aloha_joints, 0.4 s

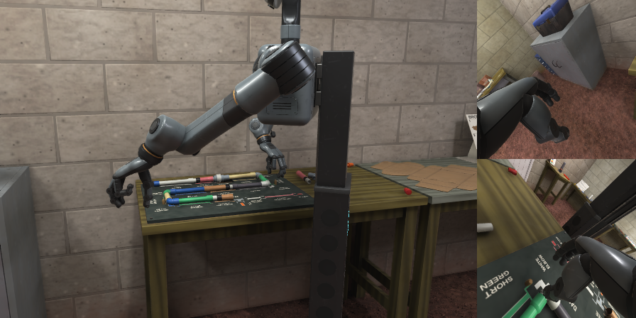R joints 28 101 -93 115 -66 50 32, 155 -337 78, 1 3 -100, -81 59 1, 56, tips 17 10 123, 27 83 125, 6 83 125, -13 40 66. L joints -60 82 17 128 30 -31 58, 385 456 184, 0 1 -100, -99 -14 0, 56, tips 16 -11 123, 27 -83 124, 6 -83 124, -13 -40 67. Torso joints 783. Base. Camera -176 1362 543, 28 -93 -23, -96 -28 0
[-1.039, 1.440, 0.303, 2.234, 0.524, -0.537, 1.006, 0.58, 0.016, -0.011, 0.123, 0.027, -0.083, 0.124, 0.006, -0.083, 0.124, -0.013, -0.040, 0.067, 0.497, 1.765, -1.626, 2.011, -1.150, 0.881, 0.554, 0.58, 0.017, 0.010, 0.123, 0.027, 0.083, 0.125, 0.006, 0.083, 0.125, -0.013, 0.040, 0.066, 0.783, 0.000, 0.000, 0.000]

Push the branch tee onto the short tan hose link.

[-1.038, 1.440, 0.303, 2.234, 0.523, -0.537, 1.006, 0.59, 0.016, -0.011, 0.123, 0.027, -0.083, 0.124, 0.006, -0.084, 0.124, -0.013, -0.040, 0.067, 0.393, 1.890, -1.670, 1.938, -1.145, 0.889, 0.216, 0.58, 0.017, 0.010, 0.123, 0.027, 0.083, 0.125, 0.006, 0.083, 0.125, -0.013, 0.040, 0.067, 0.783, 0.000, 0.000, 0.000]
